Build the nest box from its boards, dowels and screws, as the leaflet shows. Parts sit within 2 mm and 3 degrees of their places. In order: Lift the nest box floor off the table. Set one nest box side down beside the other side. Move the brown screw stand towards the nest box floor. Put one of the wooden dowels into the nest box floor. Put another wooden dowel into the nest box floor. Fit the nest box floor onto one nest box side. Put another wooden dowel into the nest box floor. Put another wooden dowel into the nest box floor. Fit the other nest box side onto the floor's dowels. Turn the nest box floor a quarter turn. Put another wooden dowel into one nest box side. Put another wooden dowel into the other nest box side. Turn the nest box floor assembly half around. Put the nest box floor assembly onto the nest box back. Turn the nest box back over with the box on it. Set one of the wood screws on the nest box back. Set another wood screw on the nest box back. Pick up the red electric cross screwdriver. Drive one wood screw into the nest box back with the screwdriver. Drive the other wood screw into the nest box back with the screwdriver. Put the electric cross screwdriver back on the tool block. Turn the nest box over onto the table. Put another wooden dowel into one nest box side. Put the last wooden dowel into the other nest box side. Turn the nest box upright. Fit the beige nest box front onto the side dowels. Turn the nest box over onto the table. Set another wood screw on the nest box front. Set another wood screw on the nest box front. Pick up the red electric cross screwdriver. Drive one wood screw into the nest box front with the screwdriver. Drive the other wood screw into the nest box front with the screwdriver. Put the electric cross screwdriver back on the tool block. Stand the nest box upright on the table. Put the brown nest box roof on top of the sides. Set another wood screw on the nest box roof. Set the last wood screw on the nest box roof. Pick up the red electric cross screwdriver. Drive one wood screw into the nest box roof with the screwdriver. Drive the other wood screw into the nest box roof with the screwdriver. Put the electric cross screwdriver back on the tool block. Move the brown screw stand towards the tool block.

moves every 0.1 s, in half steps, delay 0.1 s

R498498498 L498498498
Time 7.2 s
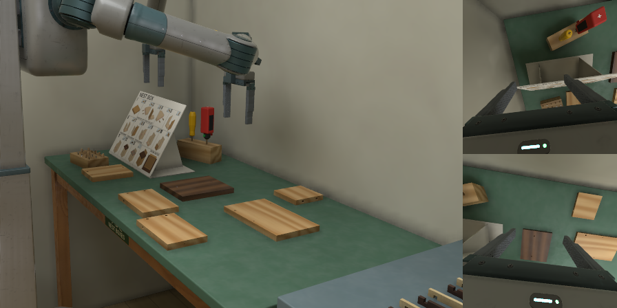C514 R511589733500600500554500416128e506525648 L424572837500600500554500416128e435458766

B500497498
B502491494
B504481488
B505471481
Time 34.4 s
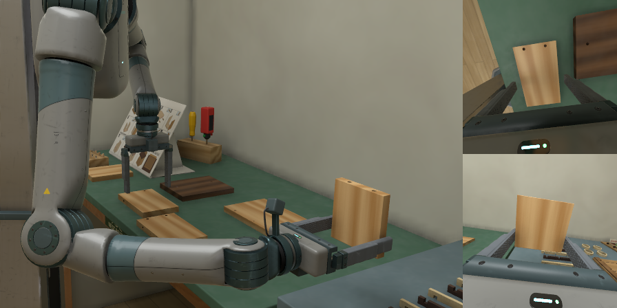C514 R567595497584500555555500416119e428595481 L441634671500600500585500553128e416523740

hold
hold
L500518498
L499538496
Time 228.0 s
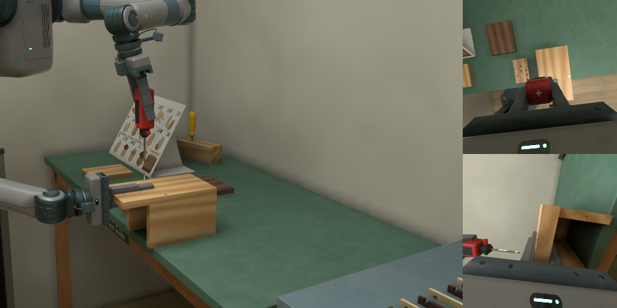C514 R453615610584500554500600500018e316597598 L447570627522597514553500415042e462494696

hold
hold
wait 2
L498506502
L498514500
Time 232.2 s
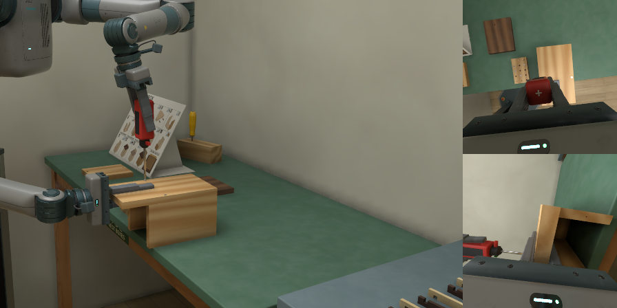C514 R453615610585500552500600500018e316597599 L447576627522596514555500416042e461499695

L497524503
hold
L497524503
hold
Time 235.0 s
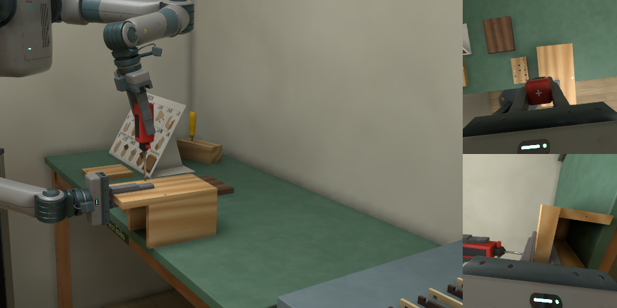C514 R453615610585500552500600500018e316597599 L447578627522596515555500417042e461500695

hold
hold
L497526503
hold
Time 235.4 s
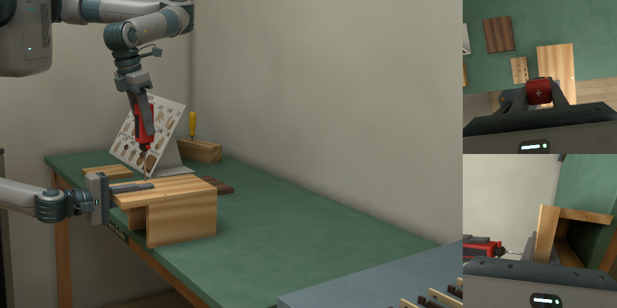C514 R453615610585500552500600500018e316597599 L447579627522596515555500417042e461501695

hold
L496526501
hold
hold
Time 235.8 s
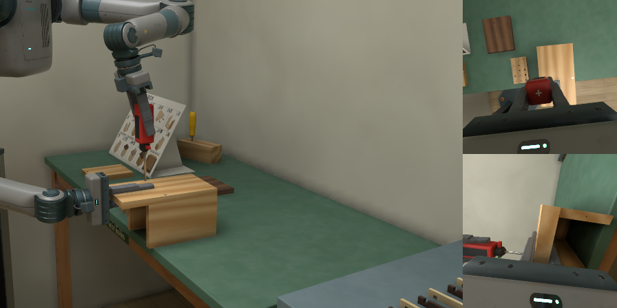C514 R453615610585500552500600500018e316597599 L447579627522596515555500417042e461501695

L497526503
hold
hold
hold
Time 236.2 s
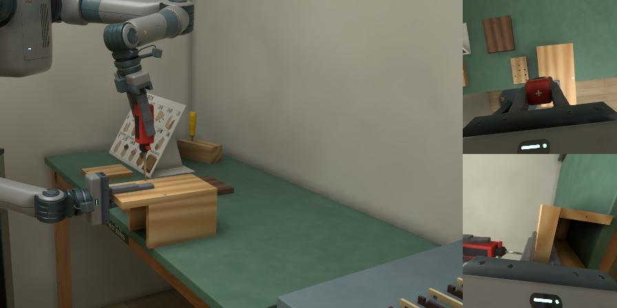C514 R453615610585500552500600500018e316597599 L447579627522596515555500417042e461501695

hold
hold
hold
hold
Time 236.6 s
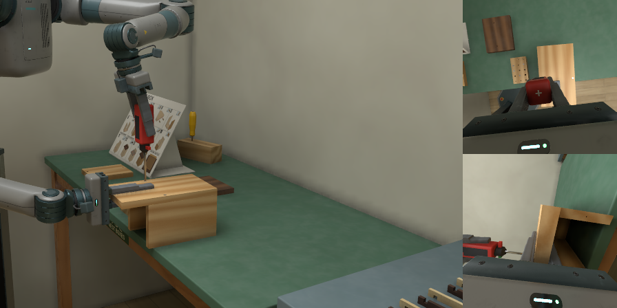C514 R453615610586500552500600500018e316597599 L447579627522596514555500417042e461501695

hold
hold
hold
hold
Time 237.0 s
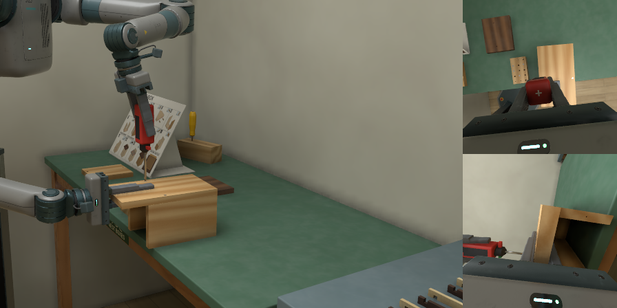C514 R453615610586500551500600500018e316597599 L447579626523596514555499417042e461501695

hold
hold
hold
hold
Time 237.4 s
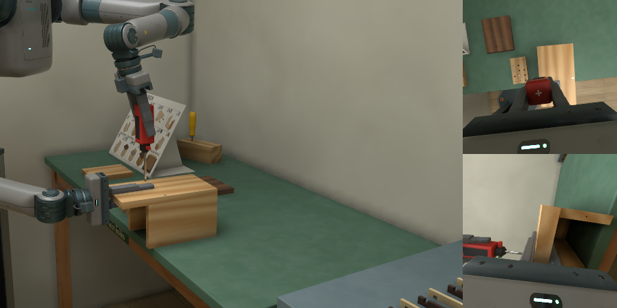C514 R453615610586500552500600500018e316597599 L447579626523596514555499417042e461501695

L495498503
L495472503
L495446503e504464507
L495422507500500502500e504448507
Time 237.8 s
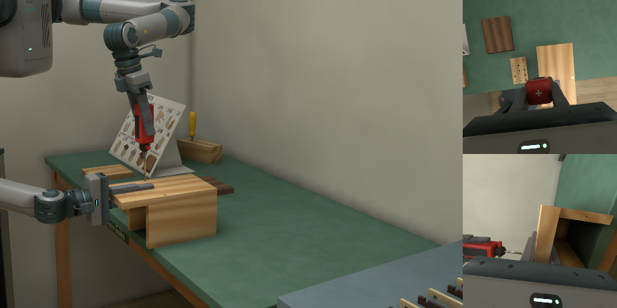C514 R453615610585500553500600500018e316597598 L447577626522597514554500416042e462499696

L498406521498488500500e505440521
Re505500503 L503402540496476501500e508442543
L511406577495464503500e512448583
L516414611493458504500e511452616
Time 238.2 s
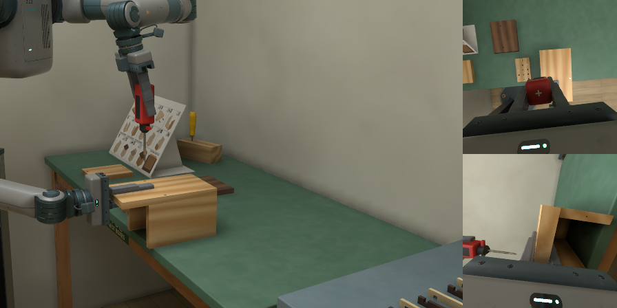C514 R453615610585500553500600500018e316597598 L448562631520597514562499421042e463490702

Re505500505 L521430639493454504500e510464647
L524444653495454503500e499444660
L525458660495454503500e486444669
L526468662497456503500e477458673
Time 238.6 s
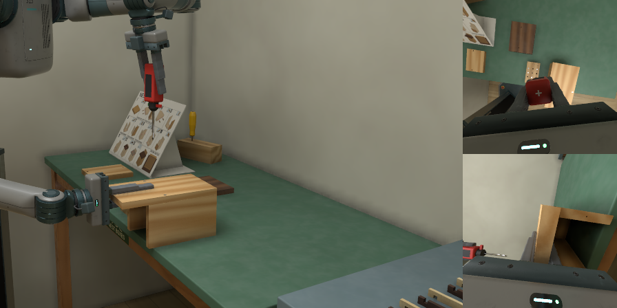C514 R453615610585500553500600500018e316597598 L452552654514598514580497440042e463482726

L524478665497458505500e467484673
L524484665497458505500e456496672
L526490664498458502500
L526494664498460502500
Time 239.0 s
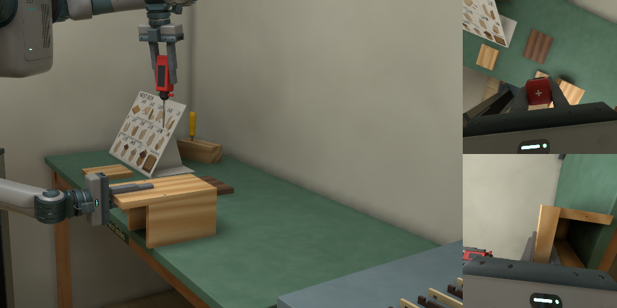C514 R453615610585500553500600500018e316597598 L457550681508599514592498460042e457479755

L524498665500460502500
L524500665500460502500
L524504665500460502500
L526508662500462502500
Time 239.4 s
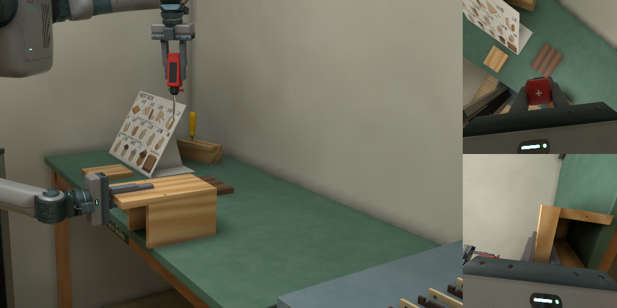C514 R453615610584500553500600500018e316597598 L461550704504599515598499479042e448481775

L526510662500462502500e403518618
L525512660500462502500e404518603
L525516660502462502500e409516588
L525518660502462502500e409516580
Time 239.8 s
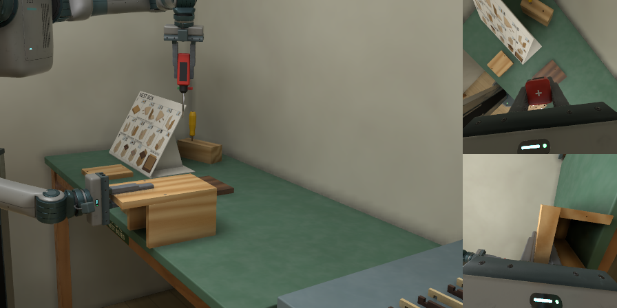C514 R453615611584500554500600500018e316597598 L465552730499599515600501500042e432485795

L525522660504462501500
L527524658504460501500
L527528658504460501500
L526532656505460503500
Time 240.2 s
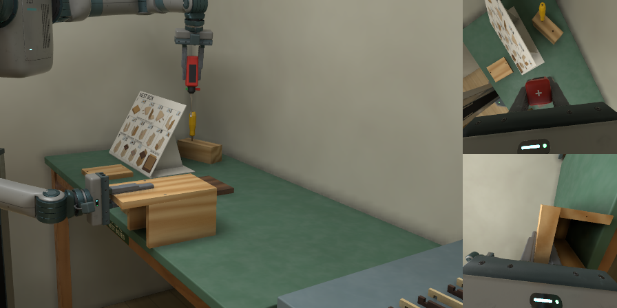C514 R453615611584500553500600500018e316597598 L471557759494599515597502525042e415489809

L524536656505460503500
L526540654506460501500e465514520
L526546652506460501500e471512517
L525552650508460500500
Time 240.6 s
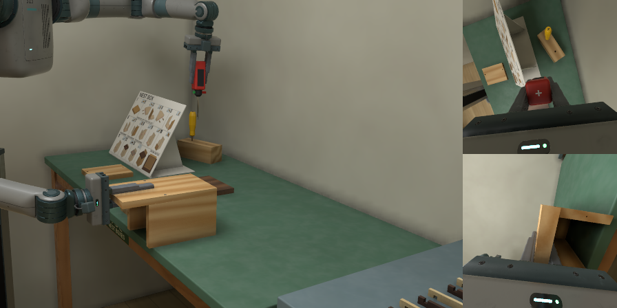C514 R453615611584500553500600500018e316597598 L475564785488598515589504546042e407492814

L524560646508458500500
L522572638509458502500
L521584620511458502500
L518594598511460502500
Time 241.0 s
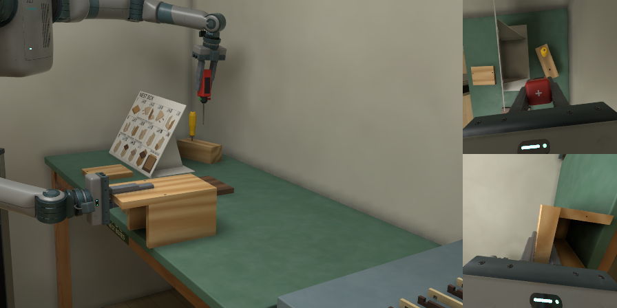C514 R453615611584500554500600500018e316597598 L479576808483597515575503566042e408495814

L512592565508470500500
L506580536506478499500
L503552512
hold
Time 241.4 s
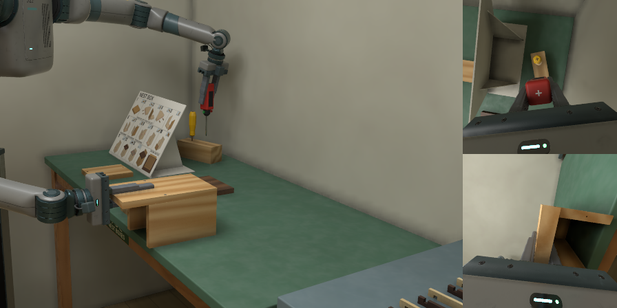C514 R453615611584500554500600500018e316597598 L480590817480597516565501576042e412501811

hold
hold
hold
hold
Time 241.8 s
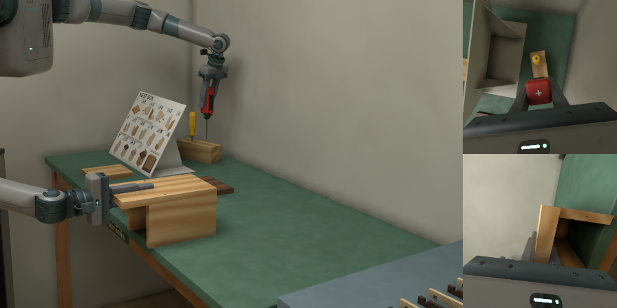C514 R453615611584500554500600500018e316597598 L480591817480597516564500577042e412501811

hold
hold
L499494494
L498494492
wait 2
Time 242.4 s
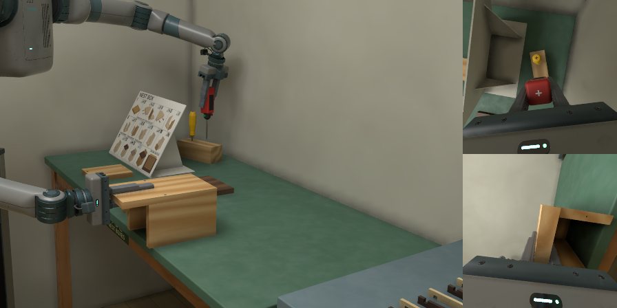C514 R453615611584500554500600500018e316597598 L481591817480597516564500577042e412501811

L497494497
hold
hold
hold
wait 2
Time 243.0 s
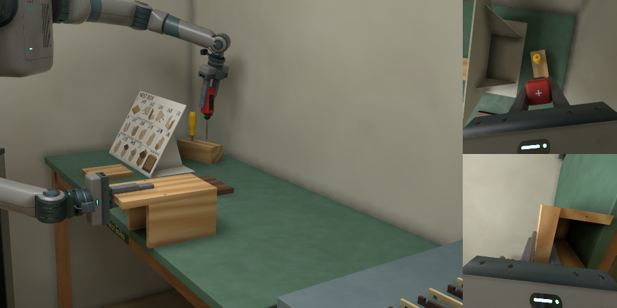C514 R453615611584500554500600500018e316597598 L481591816480597516564500577042e412501811

L498508500502498500500
L498522500
L500532500
L498534500
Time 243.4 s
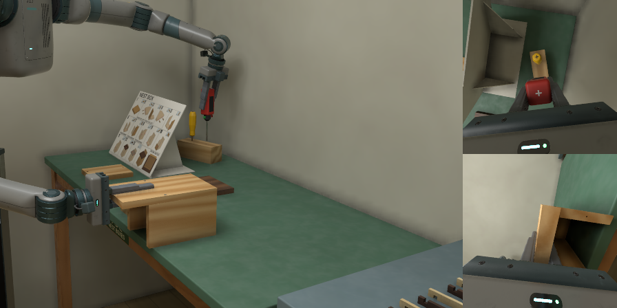C514 R453615611584500554500600500018e316597598 L481594817480597517564500577042e413502810

L498536500
L498540498
L497548497
L497556497
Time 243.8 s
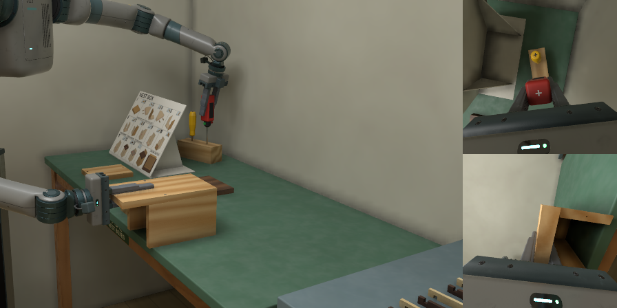C514 R453615611585500553500600500018e316597598 L481601817480597516563500577042e414506809

L498558498e521524483
L498556498e521524483
L498540498e515518486
Le510512492
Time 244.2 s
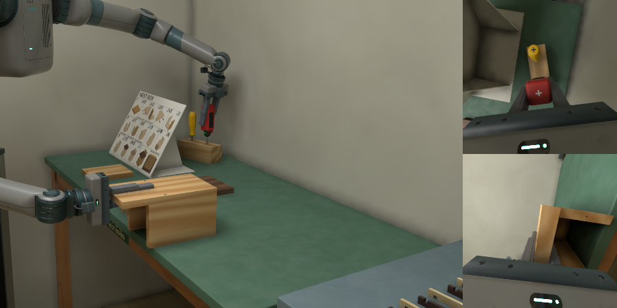C514 R453615611584500554500600500018e316597598 L481610817480597516563500577042e416509807

hold
hold
hold
hold
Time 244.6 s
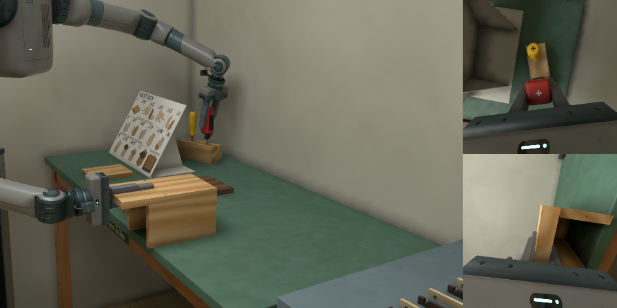C514 R453615611584500554500600500018e316597598 L481612817480597517564500577042e417510806

hold
hold
hold
L496500499500498500524
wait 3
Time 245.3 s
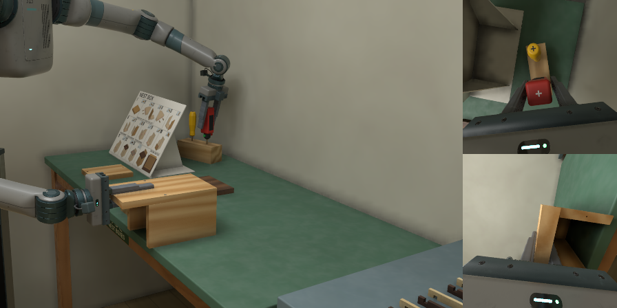C514 R453615611584500554500600500018e316597598 L481612817480597516563500578066e417510806

L498484498
L498454498
L500422498
L500396498
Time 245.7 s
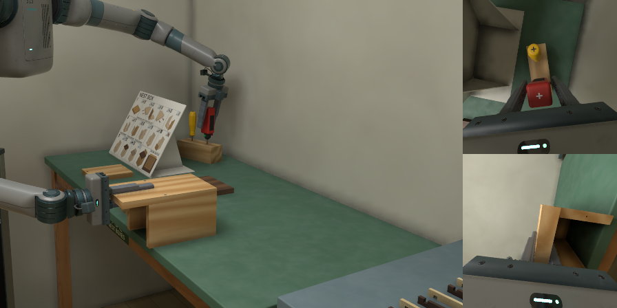C514 R453615611584500554500600500018e316597598 L481609817480597516563500578066e416508808

L497384497500502500500
L496380493498506500500e479450517
L495380479496516501500
L490384447492530502500
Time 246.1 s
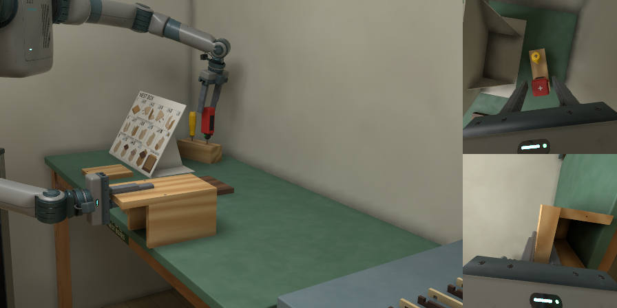C514 R453615611584500554500600500018e316597598 L481593817480597516564500577066e413502810

L484398409488544503497
L480420373486552503500
L477446349484554503494
L476470335484554503500e517492492
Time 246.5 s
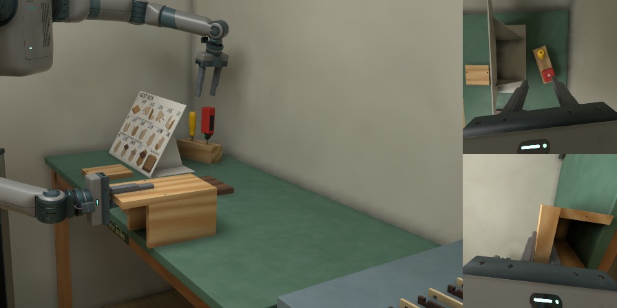C514 R453615611584500554500600500018e316596598 L479577805483597515578504562063e409496813

L475486331486554503494e529496483
L475498329486552503500e540496477
L472508328486552503496
L472516328486550503500
